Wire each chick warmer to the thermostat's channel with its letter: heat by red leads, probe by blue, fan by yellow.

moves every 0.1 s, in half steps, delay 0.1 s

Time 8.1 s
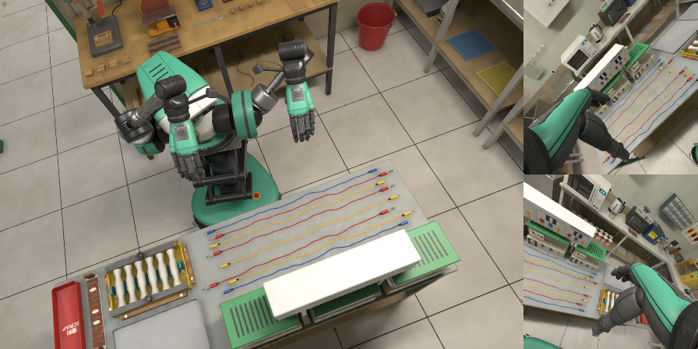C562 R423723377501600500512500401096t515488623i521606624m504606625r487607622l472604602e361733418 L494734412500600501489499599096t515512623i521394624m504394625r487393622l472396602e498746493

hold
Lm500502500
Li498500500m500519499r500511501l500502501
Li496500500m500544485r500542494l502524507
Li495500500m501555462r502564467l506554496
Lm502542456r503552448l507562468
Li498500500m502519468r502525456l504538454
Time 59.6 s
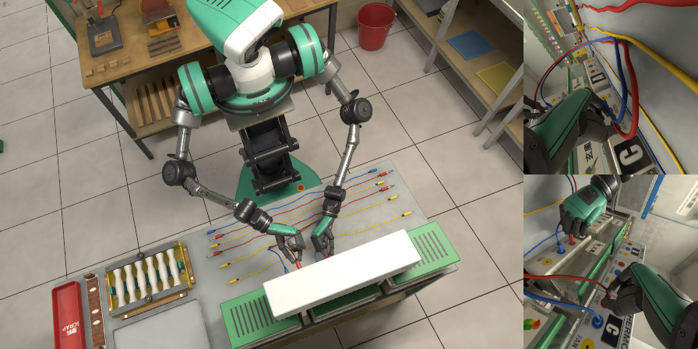C562 R488789320527542413594507533000t515535624i516556626m506544574r490540566l479539560e386781398 L519837335534541415594493534000t515464624i516444626m506457574r490460566l478461559e551791460

Rr500500497 Lt500495499i501508498m500500498r500500498l501500499
Rt500505499i500496499m500500497l500500497 Li501509498m501500497r500500497l501500497
Rm500500497r500500497 L501500497t500494498i501509497
R501498495m500500497l500501498 L503498493t500493498i501509497m500500497r500500497
R504500488r500501498 L507498489i501510497m500500497r500500497l500500498
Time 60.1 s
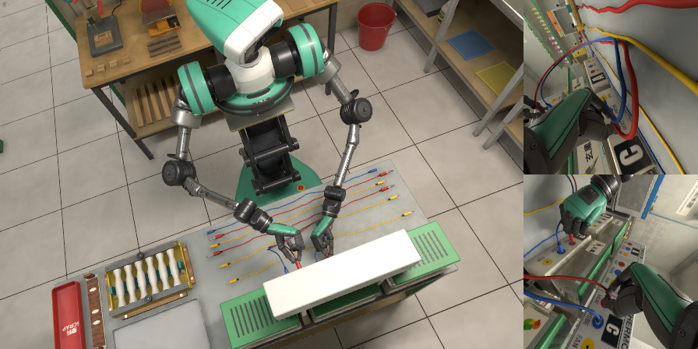C562 R488789320527542413594507533000t515537624i516555625m506544570r490540562l479539556e386781398 L518837335534541416594493534000t515463624i517447626m507457571r490460563l479461556e551791459

R504500484 L510498485m500500497l500500498
R506502478 L513498478m500500497r500500497l500499498
R508502474t500505499i501496499m500500499r500500499l501500499 L515500475t500491498m500500497r500499498l500499498
R508502470i501495498m500500498r500500498 L518498471
R507504465t499506498m500500497r500501498l500500498 L519498465m500499498r500499498l500499499
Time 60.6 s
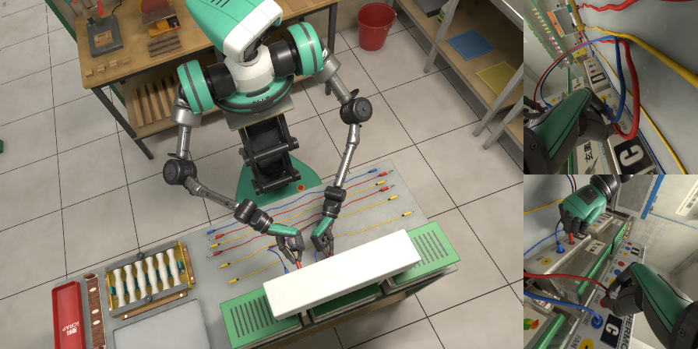C562 R488788319528542414594507533000t517537624i517555625m506544568r490541561l479540555e388781397 L518837335534542416594493534000t516464625i517449626m506457567r490459559l479460553e551789457

R508506463t499507498i501495498r500501498 L521500462
Rm500501498r500501498l500501498 L520500467
Li502509497m500500499r499499499
Ri500494498
hold
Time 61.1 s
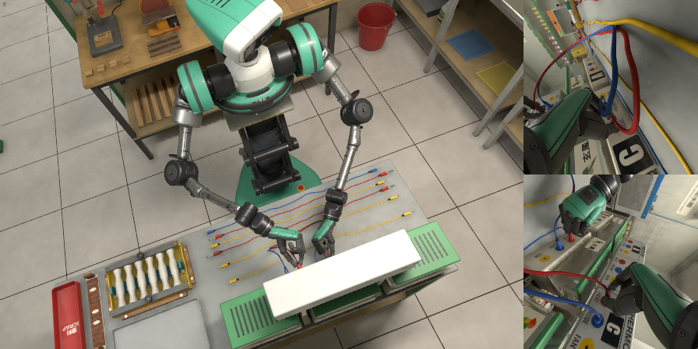C562 R489788316528542414594507533000t517538624i517555625m506545565r490542558l478541552e389780396 L519837332534542415594493534000t516463625i517447626m506456565r490458557l478459553e551787455

L513500483t499490497i501512496
R500504488m500499501r500500501l500499501 L509500492t499488496i501514495
R496502498m500499502r500499502l500499502 L505500501t500487495i502516494
R496502500 L505498504t501486495i503517494
R497502502t500504499i501495499 L503496505t501486495
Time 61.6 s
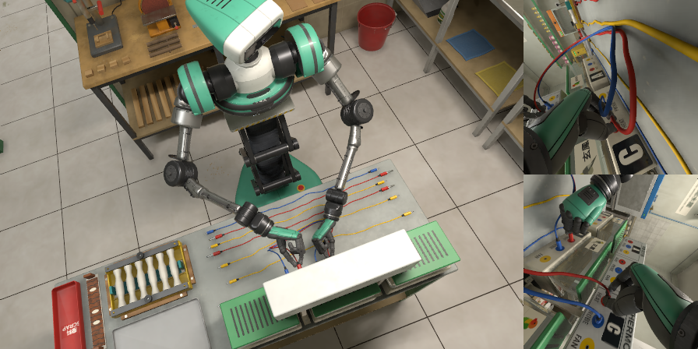C562 R489789317528542414594507533000t516538624i516556625m506544567r490541559l478540554e388780396 L520837333534541416594493534000t516460624i520450626m506456564r490458557l478459553e551789457

Rt500501500i500498500m500500499r500501499l500500499 Lt500493497i499509496m500500502r500500502l501500501
R498500501t501499500i500500499 L499498505t499503500i494495500m500500506r500500504l501502503
Rt501498500i500501499 Lt499510501i493486501m500502508r500501507l501502506
Rt501497500i500502499 Lt499511501i496484500m500501507r500501506
Rt500497500i500502500 Lt500509501i498485498r500501504
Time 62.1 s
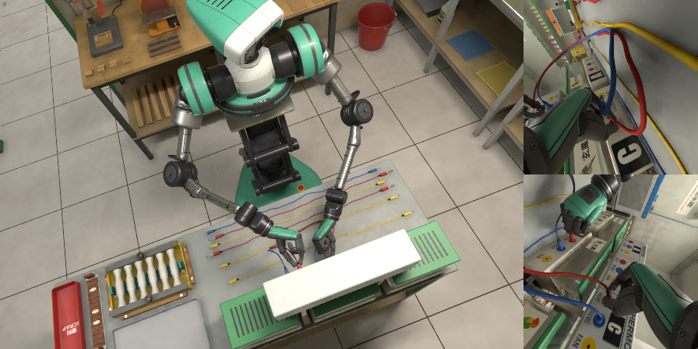C562 R488789317527542413594507533000t516536624i516558625m506544566r490542559l478540553e387781397 L520837333534541416594493535003t515467624i516441626m506457572r490459564l479461558e551790458

Rt499495500i499505500m500500501r500499501l500500501 Lt500504500r500500502l500500502
Rt499495500m500500504r500498503l501499502 Li500498500m500499501r500500501
R500500500i499504500m500500505r500499505l501498503 Li500502501
Rm500500505l501498503
Rm500499503r500500504
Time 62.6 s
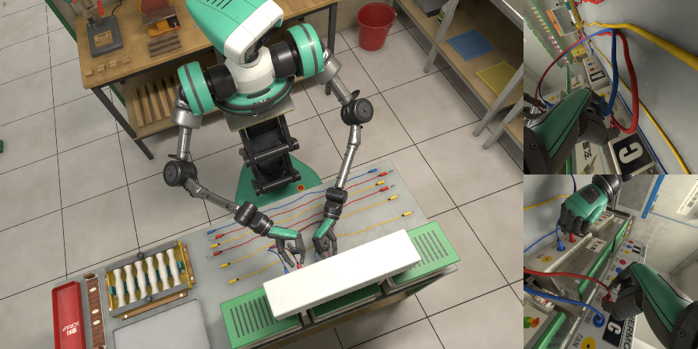C562 R488789317527542413594507533008t515531624i515563625m506544571r490541563l479538556e387781397 L520837333534541416594493534010t515471624i515435625m507456574r490459566l479461560e551789458

Rm500500502l500500502 Lt500499500
Rm500500502r500500502l500501503 L500498500t500498500i500502500
R499496503t500504499i500497499l500501502 L500496500t500495499i500504499m500500499l500500499
R498490504t500500501i500500501 L499492503500498500500t500499500i500502500m499500500l501500500
R494482513t500503499i500497499 L494484510500496500500l501500500
R489474525t500509498i501492498m500500498r500500498l500501498 L490476518500494500500m500500501
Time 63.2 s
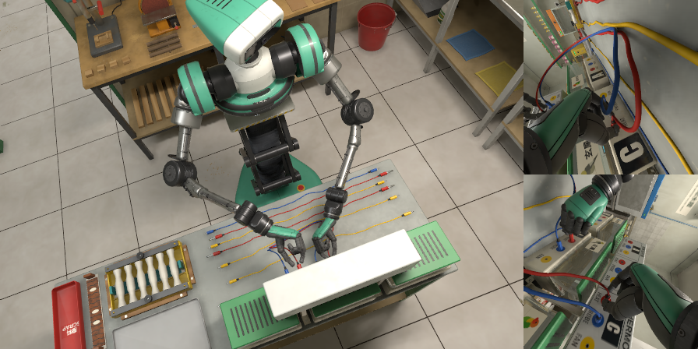C562 R488788318527542413594507533006t515532624i515563625m507543574r490541566l479539559e386780397 L520835334535541416593493535006t515468624i515438625m506456574r490459566l479461559e551791459

R482470541t500499500i500501500m500500501r500499500l500500501 L489470528498488501500
R472468551500504500500i500503501 L487466536499482503500
R460474554502512499500i499505502l500500501 L492466545499476503500
R449480547501518497500 L499466549499472503500
R436490533501526497500 L513472553499468503500
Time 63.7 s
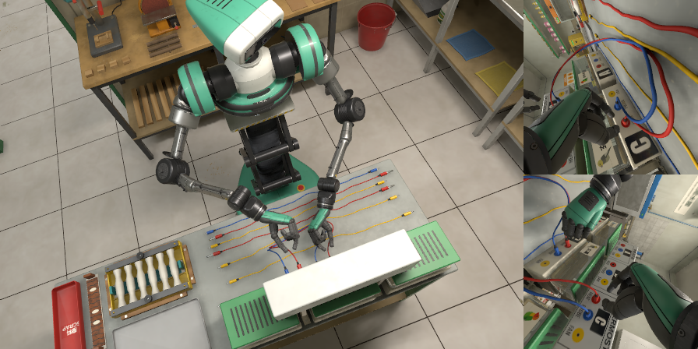C562 R481780329523542412596506528007t515531624i515563625m507543575r490540566l478539560e376781402 L517828343546542422587495549007t515469624i515438625m506456575r490459566l479461560e543803472

R429498521503532498500 L526478552499466503500
R427506511503536498500 L542486552499466503500
R430512504503538498500 L553490550499466503500
R437524496502538496500 L560494546499466503500
R443536487502538496500 L564498541500466504500
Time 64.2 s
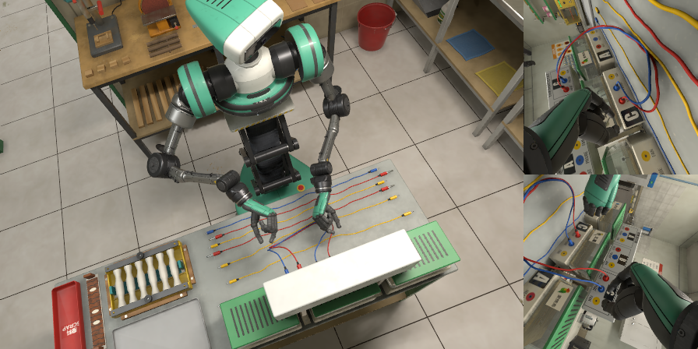C562 R461781334497544410600503498007t515531624i515563626m507543575r490540566l478539559e368785410 L528823358566543439569498572007t515469624i515438625m506456575r490459566l479461560e534811485

R451552480502538499500 L570502535500466504500
R457560475502540499500 L575504528499466503500
R461566470503540498500 L577506519499466503500
R463566469503538498500 L581508515501466502500
R463566469502536499500 L582508512502466503500
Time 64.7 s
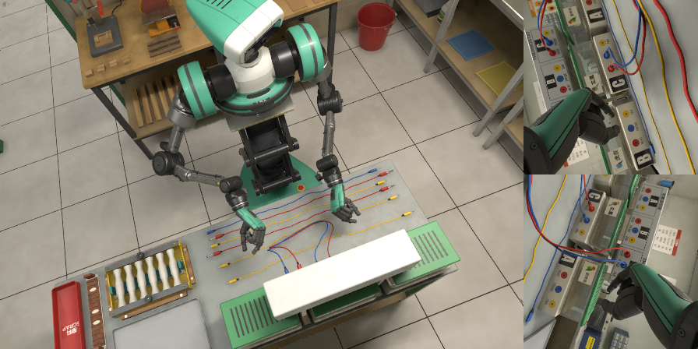C562 R448796328467546417593501464007t515531624i515563626m507543575r490540566l478539559e372794416 L548824367580546461544500590007t515469624i515438625m506456575r490459566l479461560e528813488

R462566471502538499500 L582508509500466504500
R462564471502538496500 L582508509499468503500
R462564471502538496500 L582508512499468503500e507494477
R467560473502536499500 L581508510499468503500e522490475
R471558475502536499500 L581510510499466503500e518490471
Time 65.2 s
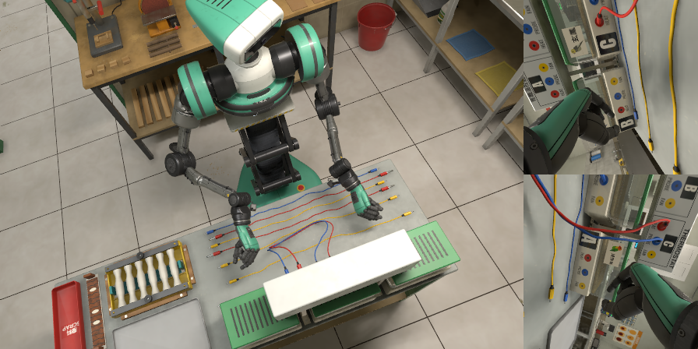C562 R436813320443549434575500434007t515531624i515563626m507543575r490540566l478539559e382801419 L571826371586549487515500599007t515469624i515438625m506456575r490459566l479461560e529812483

R477554477502538496500 L576514510500466504500
R481552479502538496500 L568516508500468504500e510488466
R484548481502536496500 L560520506499470503500e520484467
R486546485503536498500 L553522508499470503500e514486466
R489542486502532499500 L544522507501474502500
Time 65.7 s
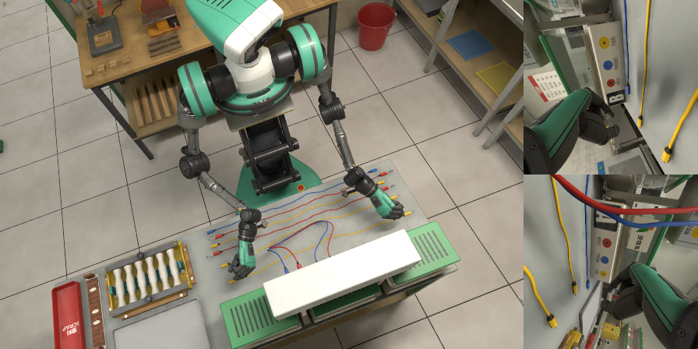C562 R429828315424552461545500411007t515531624i515563626m507543575r490540566l478539559e397803416 L591832374584552515482501598007t515469624i515438625m506456575r490459566l479461560e532809474

R490536487502526499500 L531520505501478502500
R493524492501520497500 L521514504499484503500
R495514496499512498500 L513510502499490503500e511490487
R497506499 L505504501500494500500
R498500501500502500500
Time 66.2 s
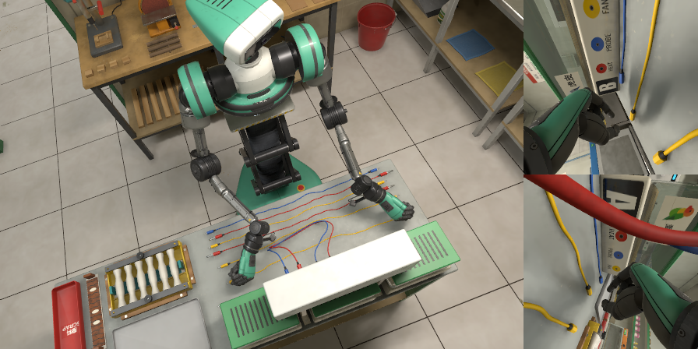C562 R427835314419553474531500405007t515531624i515563626m507543575r490540566l478539559e404802414 L596835376581553526469500595007t515469624i515438625m506456575r490459566l479461560e533807468

L498500501
hold
L500500500
hold
R500502500 L500502500
R499514498 L499512498500498500500
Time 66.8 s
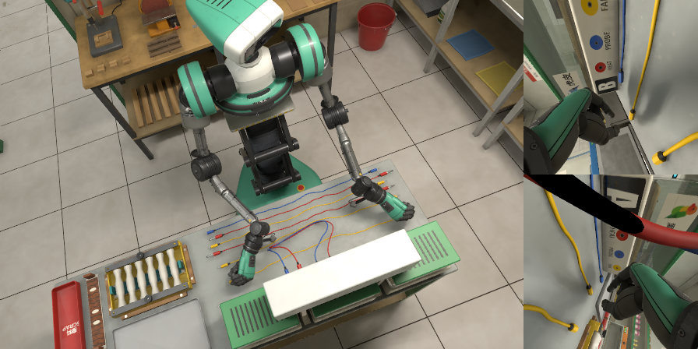C562 R427835314419553474530500405007t515531624i515563626m507543575r490540566l478539559e404802414 L596835376581553527468500595007t515469624i515438625m506456575r490459566l479461560e533807468

R499526498500498500500 L496528498500494500500
R499540498 L495540496500492500500e502494487
R499546498 L496544498500494500500e511492487
R499536498 L499536498e509494492
R500520500 L500524500
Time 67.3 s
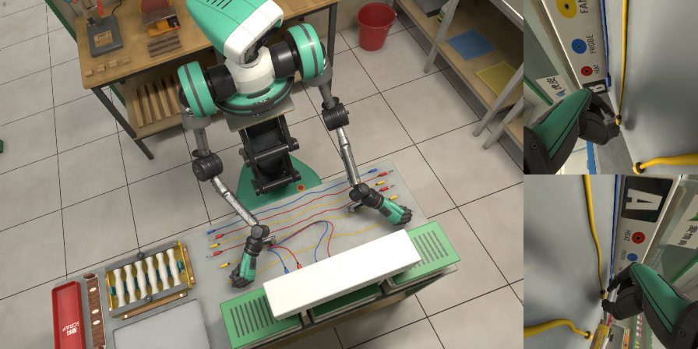C562 R426844313419553474531500405007t515531624i515563626m507543575r490540566l478539559e406802414 L595845375579552531464500593007t515469624i515438625m506456575r490459566l479461560e533805465

R501510502
L498504501
hold
Rt501502500i501495499 Lt501497500i500503500
Rt501504501i501493500 Lt501495500i500505500
Li501506500
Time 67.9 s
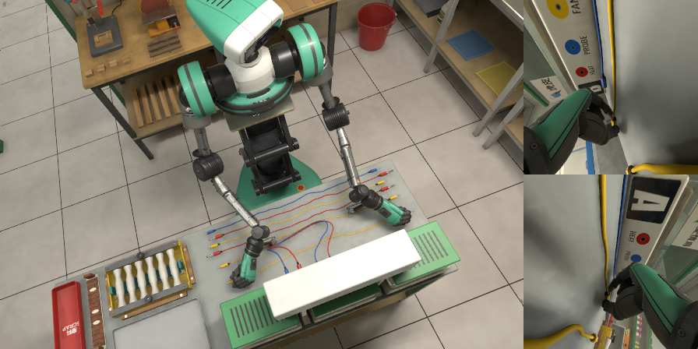C562 R427845313419553473531499405007t514531624i515563626m507543575r490540566l478539559e406802414 L595846375580552531464501593006t514468624i515438626m506456575r490459566l479461560e533805465

Rt501505500i501493500 Lt501495500i501507500
Rt500507499i501491499 Lt501495500i501508499
R498504501i501491499 L501504502501498502500t501499500i501506499
Rt501505498i502491497m500500499 Lt501495498i501509497m500500499l500500499
Rt502510497i502487495m500500497r500501498l501500498 Lt502490496i503514495m500500497r500500497l500500498
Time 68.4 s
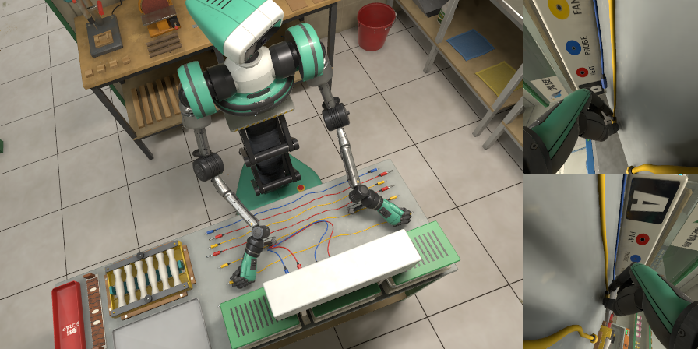C562 R427845313420553473531499405000t514535625i515558627m507543575r490540566l478539559e406802414 L595846375579553531463501593001t514464625i515440627m506456575r490459566l479461560e533805465

Rt503515495i503484494r500500497 Lt502487495i503516494l500500497
Rt502517494i502488494m500500497l501500497 Lm500500497r500500497
Rt503516495i502489495m500500497r500500497 Lt501487496m500500497r500500497l501499497
Rm500500497r500500497l501500498 Lm500500497
Ri503485494m500500497l500500498 Lm500500497r500500497l501499498
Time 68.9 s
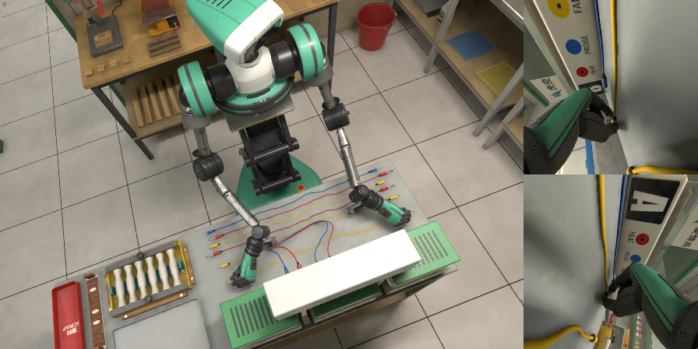C562 R427845313420553473531499405000t514536624i516557626m507544570r491540562l479540556e406802414 L595846375579553531463501593000t515463624i516442626m506456570r490459562l479461556e533805465

Rt502516494i503483493m500500497r500500497l500500498 Lt502485495i503518493m500500497r500499497l500500498
R498500501t502518494i503481493m500500497l500500498 L499500503t502484494i503519492m500500497l500500498
R498496501t502518493m500500497r499501497l500501498 L498492504t502483494m500500497r500499497l500500498
R497488507502498499500m500500497l500501498 L494478510500504500500m500500497l500499498
R496478512500496500500t502513496i503486495m500500497l500501498 L488466523500506500500t501488496i502513495m500500497
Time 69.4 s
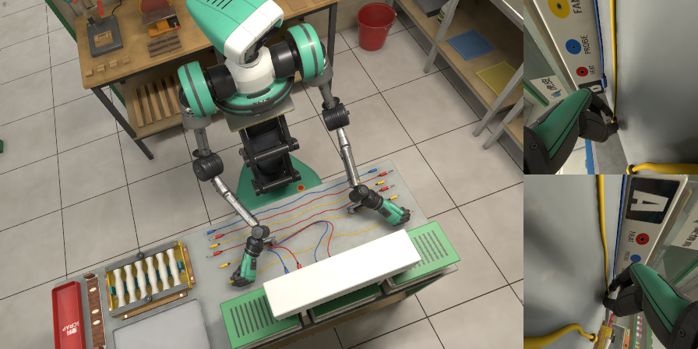C562 R427844314420553473531500405000t515536624i516557626m507544566r490540558l479540553e405803415 L595845376579553531464500593000t514463624i516443626m507456566r490459558l479460552e534806467

R493470523500492500500t502508498i502490497m500501498r500501499 L477460547500510500500t501493498i501509498r500499499
R490466534500488500500r500502499l500501499 L467454566500516500500t502491497i502510497m500499498l500499499
R485462546500486500500t501509497 L459454583500520500500t502489497i502512496
R482460555500482500500t501511497 L452456591502524499500t501487496i502514495r499499499
R479460566500478500500t501513496i501488495 L449458598502524499500t501485495i502515494
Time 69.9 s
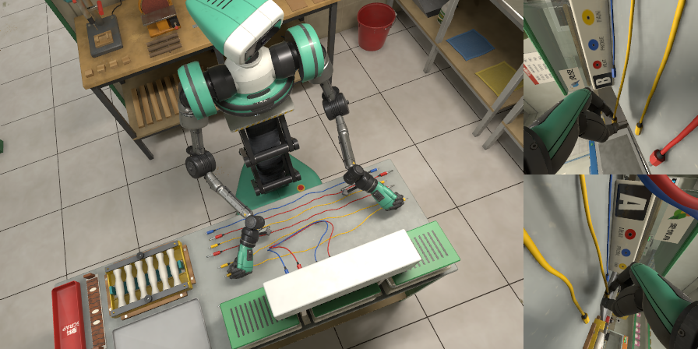C562 R424836322423553465541500409001t515535625i516557626m507545563r490542556l478542551e392806423 L587834390582553519477500597000t515464624i516443626m507455563r490458556l478458551e536811492

R476460573501476502500t502514496i502486495 L449458598502524499500t501483494i503517494
R474462578501474502500t502516495i503484494r500501499 L448458592500524500500t502482493i503518493e520468623
R474460578502474499500t502517494i503483493 L445460579500524500500
R473460576502474499500t502518493i503481492 L437466554500524500500
R474460574500476500500 L430476523502524499500t502483494
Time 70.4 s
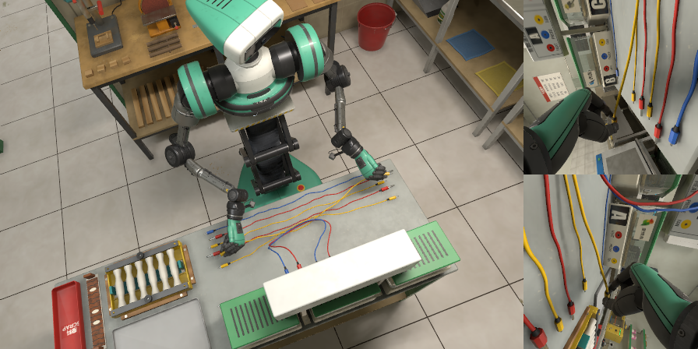C562 R419825341434554448562500421000t515536625i516557626m507545563r490543556l478542551e367803437 L573823413585553499501501600000t515463624i516443626m507455563r490457556l478458551e540803522

R478462569501476502500 L422484486502524499500
R481460562501474502500e416434527 L414492458500526500500t502485495i503516494
R488458549502474499500e424428517 L411494444500526500500t501490497i502511496
R498458536502474499500e439430506 L409496440500526500500t501491497i502510497
R512456516500474500500e460440491 L408496439500526500500t501489496i502512496
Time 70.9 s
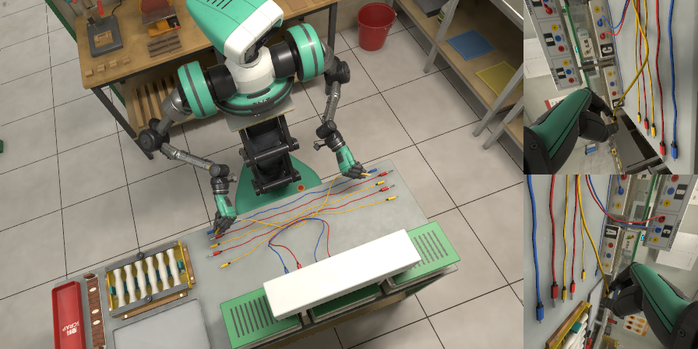C562 R416814357449554434579500439000t515536624i517557626m507545563r490543556l478542551e346786444 L550820405583552480524500597000t515464624i516443626m507455563r490457556l478458551e538807516

R523454500500474500500t502515495i502483494 L408496439500526500500t501487495i502513495
R536450478500474500500t501510497i501489496m500500499 L409496438498526501500t502485495i502515494
R546450463500474500500t501508498i501490497 L409498438498526501500t502483495i503517494
R551448456502474499500t501509497i502489496 L409496438500526500500t502482493i503518493
R551448453502472499500t502512497i502487496 L410496439500526500500
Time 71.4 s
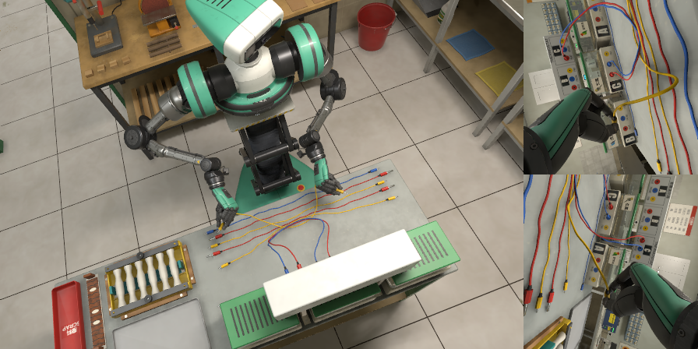C562 R426802353466554423592501460001t515535625i516557626m507545562r490543556l478542551e344778433 L526819387576552461546500589000t515464624i517443626m507455563r490457556l478458551e532812500

R551448453502472499500t502514495i503486495 L409498440501526502500
R552448455499472498500t502516495i503484495 L406500444501526502500
R552450455499472498500t502517494i503482493 L405502450498526501500
R554452454502472499500t502518493i503480492 L405506454498526501500
R554456454502472499500 L416512452500526500500
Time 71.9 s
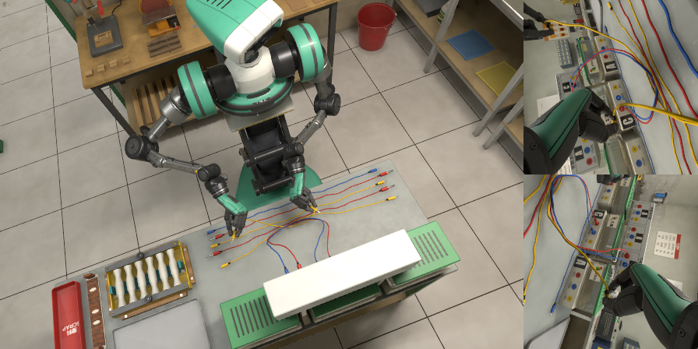C562 R440789341485555418599501483000t516536624i517557626m507545562r490543556l478542551e351776419 L500819372565552445565499576000t514463624i516443626m507455562r490457556l478458551e525814485

R553464452499472498500i501481492 L432516448501526502500e502490445
R554476449499472498500i496480491 L459518436501528502500e522482440
R555486448499472498500t507516494 L485522425500528500500e531476439
R555494448500472500500 L510524415498526501500
R553500448502472499500t509516495i494480491 L525524408499526503500
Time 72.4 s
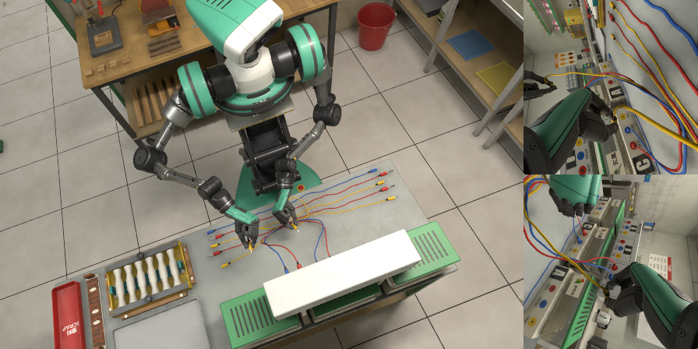C562 R454782328507555417600501508000t512539623i527554626m507545562r490543556l478542551e363776407 L487824355551552431581499559000t514463624i516443626m507455562r490457556l478458551e528809469

R546502449502474499500 L530526405501528502500
R540504453499476498500t512515495 L532526409501526502500
R532506460499480498500i498480491 L530522422501522502500
R523506468500482500500t510515495i499483493 L527520435501520502500
R514502477500486500500t502511497i499489496 L521514457498514501500
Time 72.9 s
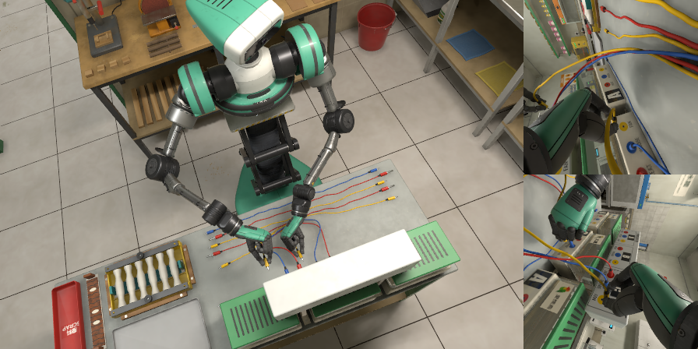C562 R466783315524556421596500529000t520535625i519556626m507545562r490543556l478542551e375776399 L492830331534553422592499539000t514463624i516443626m507455562r490457556l478458551e537794450

R507502484500492500500t497509497i499491496 L517508474498508501500
R503500493t495509497i501492497m500500501 L508506490t503485495i503516494
Rr500500501 L505500497501502502500t502490497i502510496
Rt497510497 Lt502492498i501509497
Lm500500501
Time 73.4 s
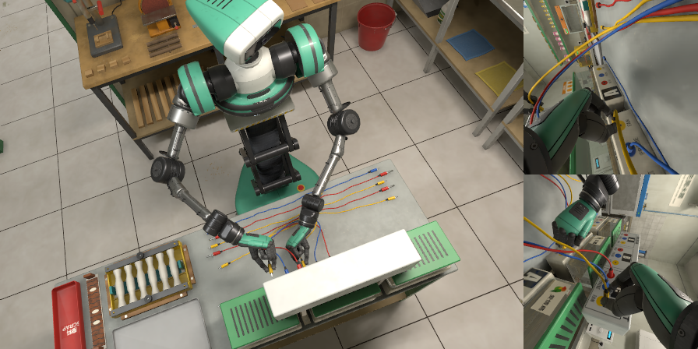C562 R468783312529556422594500534001t518535625i516557626m507545563r490543556l478542551e377776397 L495832326529552420594500534000t515464624i516443626m507455562r490457556l478458551e538790446

Ll500500501
Lr500500501
hold
hold
hold
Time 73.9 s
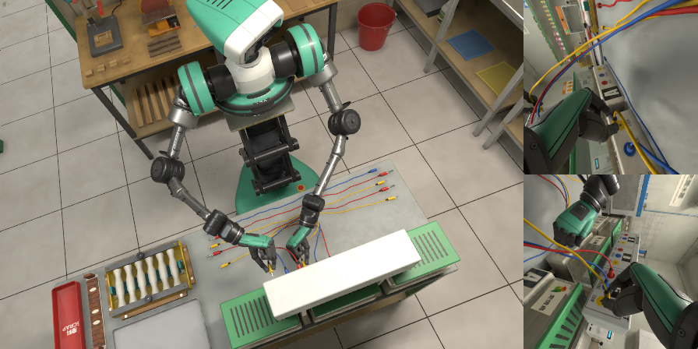C562 R467784312528556422594500534001t516535625i516557626m507545563r490543557l478542551e377776397 L495832326529553420594500534001t515464624i516442626m507455563r490457557l478458552e538790446

R503514493504494502500 L497514495500498500500
R509526488509490504500 L495528491502496499500
R509522488 L497522490
R506508490 L501508490500498500500
R504500491 L503500493
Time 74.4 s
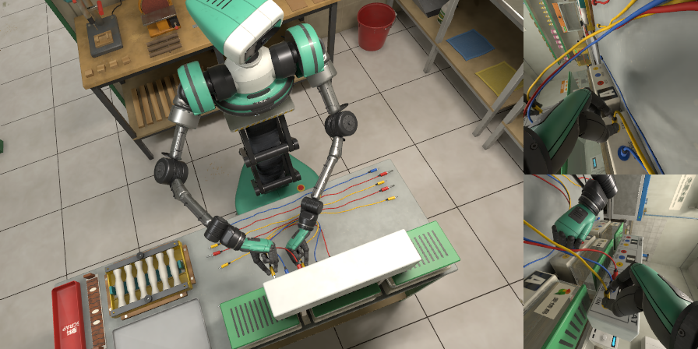C562 R469788310531560426592500538001t516535625i516557626m507545563r490543557l478542551e381776396 L495836324530553421594499535001t515464624i516442626m507455563r490457557l478458552e535790445

R504498491 L502498496
R503498493 L501498495
R503500493 L503498493
R503500493 L503500493
R503498493 L501500495
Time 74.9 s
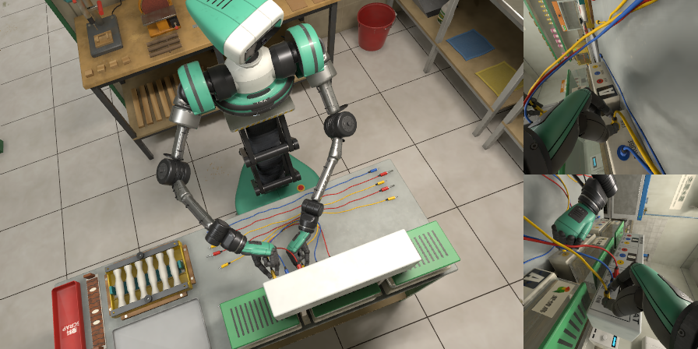C562 R470788308531560426592500538001t516535625i516557626m507545563r490543557l478542551e383775395 L495836323531553421593499536001t515464624i516442626m507455563r490457557l478458552e534789443

R500498496
L501498497
Rt499512496i502489496
Rt499510497i502491497
Rt499512496i502488496 L502500499t500488496i502511497
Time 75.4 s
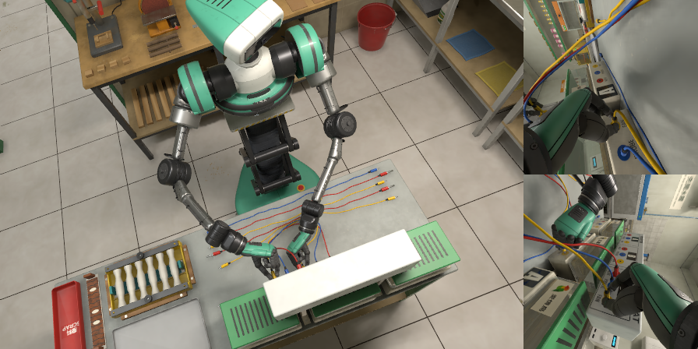C562 R470787307531560426592500538001t516535625i516557626m507545563r490543557l478542551e384775395 L495835322531553421593499536001t516464624i516442626m507455563r490457557l478458552e534788443

R502500499t500514495i502486495 Lt501482494i503516494
R502500496t500515495i502485495 L502500496t501477491i504522491
R503500493r500500499 L503500493t502475489i504524489r500500499
R504500491t500515495i502483494 L506500490t502478491i503522491m500500499l501500499
R506500487t501518493i503481492 L506500487t503476490i504524489
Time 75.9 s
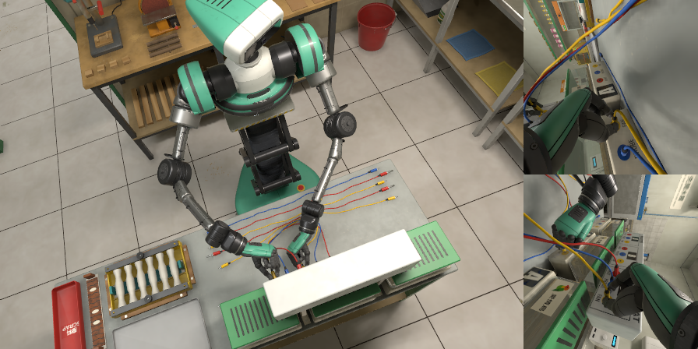C562 R470787307531560426592500538000t516536624i517557626m507545563r490543556l478542551e385775394 L496835322531553421593499536000t515463624i517443626m507455563r490457557l478458552e534787442

R505502485t501521492i503478491 L505502485t503474488i503527487
Rt502524490i504476489 L503502489t504473488i502529486
R505502492t502526489i501473487
Rt503528487i503470485 Li505528486
Ri506471486
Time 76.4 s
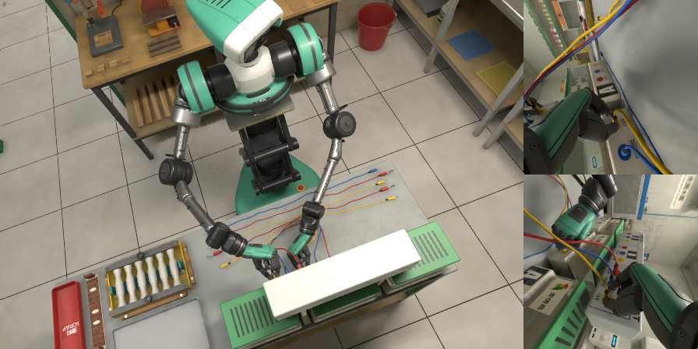C562 R470787306531560426592500538000t515536624i516557626m507545563r490543556l478542551e386775394 L496835321530553421593500536000t515463624i516443626m507455562r490457556l478458551e534786441

Rm500500499
hold
R502502492t501521491i504477490 L506502494t502479492i503521491
R501502495t500507498i501492498m500500501 L503504498t501493498i501507498
R500502500t500499500i499500500m500500501 L501504502t500501500i500499500
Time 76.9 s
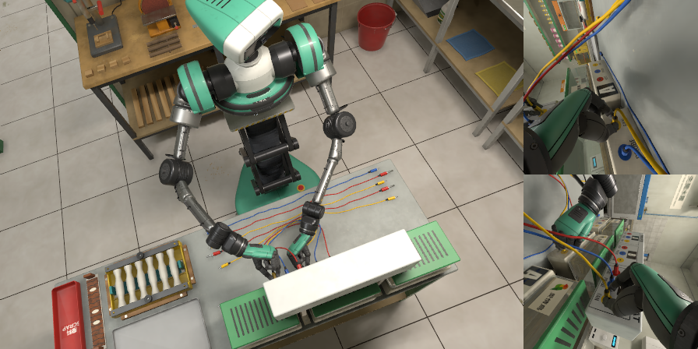C562 R470787306531560426592500538000t516536624i517557626m507545563r490543556l478542551e386775394 L496835321531553421593500536000t515463624i517443626m507455562r490457556l478458551e534786441

R499504503497500499500t500499500i499501500 L499504503499500498500t500501500
R499504505491502501500t500498500i499501499 L499502505495500496500t500502500i499499500
R495506515481504500500t500498500i500502500 L494504513492500491500t500502500i499498500
R492506521476506498500t500496500i499505499m500499502r500499501l500499501 L492506519488500488500t500504499i499496499m500500502r500501501l500501501
R491506524474506499500t500496500m500498504r500497503l500500503 L492504521488500488500t500504500r500503503
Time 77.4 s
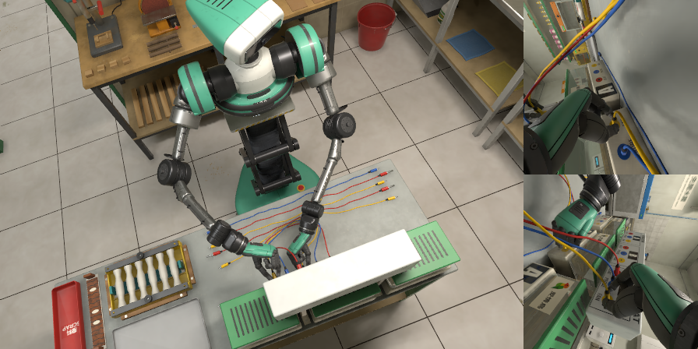C562 R470788308529552420593503536004t515533624i515560626m507545563r490543556l478542551e380778397 L495836322533548419593497536004t515467624i516440626m507455562r490457556l478458551e532792445

R493504520477504500500t500498500i500502499m500500503r500498506l500499503 L494502517488500488500t500502500m500501507r500502506l501502505
R498502513486502499500m499500507l501498506 L497500511i499499500m500503506l501501504
Rt500501500r500500503 L499500503496500498500m499501507
R500500500r500500502l500500503 Li500501500m499500505r500500502l501502503
Rm500500502r500500502l500500502 Li500501500r500500502
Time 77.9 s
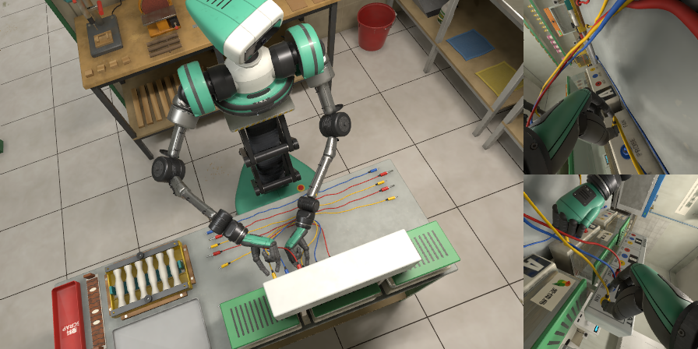C562 R469788311527541413594507533007t515531624i515563625m506544571r490540562l479539557e376780401 L495836325536540416593493536007t515469624i515437626m506457571r490460562l479460555e531796450

Rm500500502 Lm500500502r500500502l500501502
Rm500500502r500500502 L498500501r500500502l500500501
R499498503t500502500i500498500r500500502l501500501 L500500500t500498500i500503500m500500501r500500502l500499502
Rt500504500i500496500 Lt500496500i500506500r500500502
R499500503t500504500i500496500 Lt500496500
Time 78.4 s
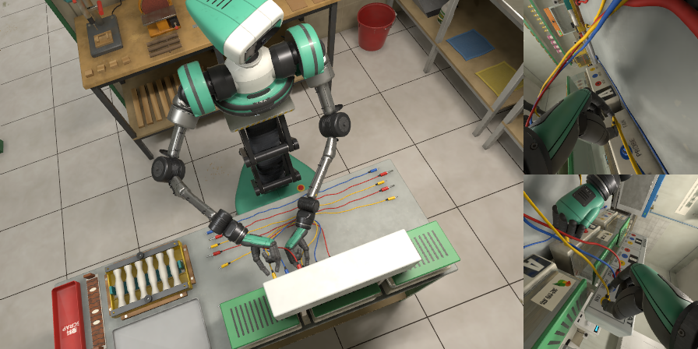C562 R468788311527541413594507533004t515533624i516561625m506543574r490540565l479539559e376780401 L495836325536540416593493536004t515468624i515440626m506457574r490460566l479461559e530796449

Rt500504500i501495500 L500500500t500496500i501506500
Rt500504500i501495500 Lt500496500i501506500
Rt500504500i501495500 Lt500496500i501506499
Rt499504500i500495500 Lt500499500i500503499
Rt500501499i500498499 Lt501495498i501506497m500500499r500500499l500500499
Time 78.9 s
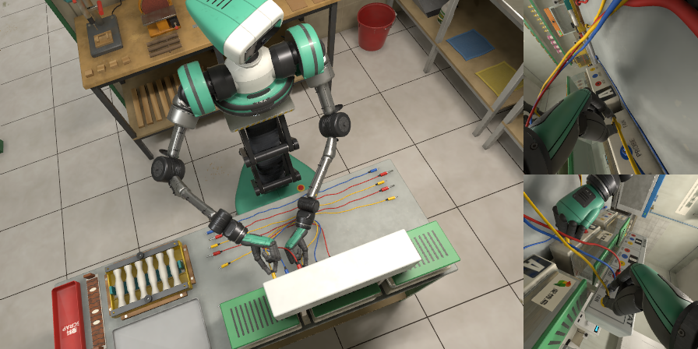C562 R468788311528541413594507533000t515537625i516556626m506544574r490540566l479539560e376780401 L494837325535540416593493536000t515464625i516445626m506457574r490460566l479461559e530796449

Rt500507498i501492497m500500498r500500499l500500499 Lt501493497i501508497m500500497r500500497l501500497
Rt500508497i501491497m500500497r500500497l500500497 Lt501492497
R502498499m500500497 Lt501495499i501506499m500500497r500500497
R501498495m500500497r500500497 L502498496t501496499m500500497r500500497l500499498
R503496489t501508498m500500497r500500497l500500498 L506496490m500500497
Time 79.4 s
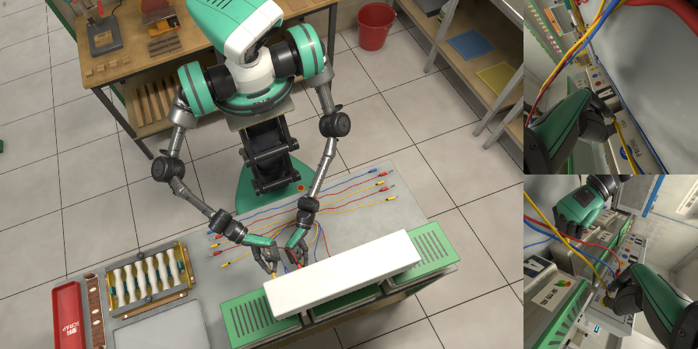C562 R468788311528541413594507533000t515538624i516555626m506544571r490540562l479539557e376780401 L494837325535541416593493536000t515464624i516446626m506457570r490460562l479461556e530796449

R504498484i502491497m500500497l500500498 L510496485r500499498
R507500480m500500497r500500497l501501498 L512498481t500494499i501506498l500499499
R506502475m500500497l501501498 L514500477t500493498m500499499r500499499
R507502473m500500497r499501498l500501498 L518500475t500492498i501507497m500499498r500499498l500499499
Lt500491497l500500499
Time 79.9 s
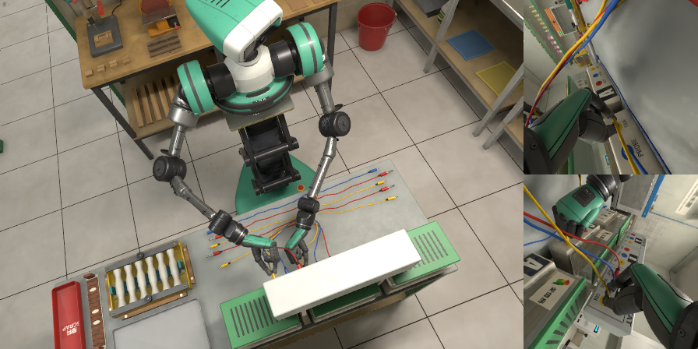C562 R469788310528541413594507534000t516538625i517554626m506544566r490541559l479540554e378780400 L494836324535541416593493535000t516465625i517448626m506456567r490459560l479459554e530794447

L517500478m500500498r500499498l500500498
Rt499509497m500501499r500501499l500501499 Lt499492498
Lm500500498
R503502482t499511497i500490497 L512500486m500500499
R501502490t500516495i502485494r500501500 L510502494m500500501r500500501l501500501
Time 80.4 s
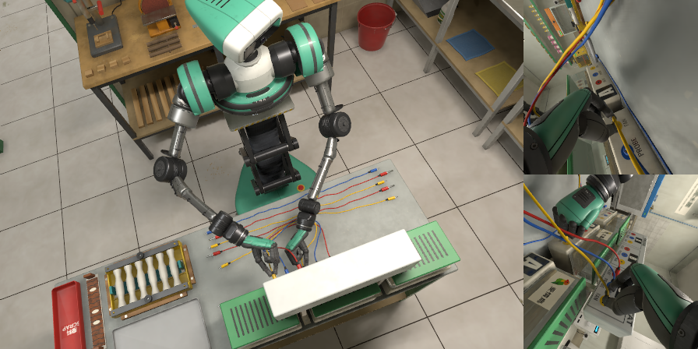C562 R469788310528542413594507534000t516538625i516554626m506545564r490542557l478542552e378780399 L495836323535541416593493535000t517464624i517446626m506456565r490458558l478459552e531794447

R497502499t500519493i502482492r500501499l500500499 L507502500m500500503r500501502l501500502
R498502501m500500499 L505500504i501510497
R497500502 L503500505t500492498
Rt501512495i502488495m500500501r500499501l501499501 Lt500496499i501506498m500500502r500501502l500500502
R499498503t500501498i500499498m500499505r500499504l501498505 L504498502t500502500i500498499m500501505r500500502l500500502
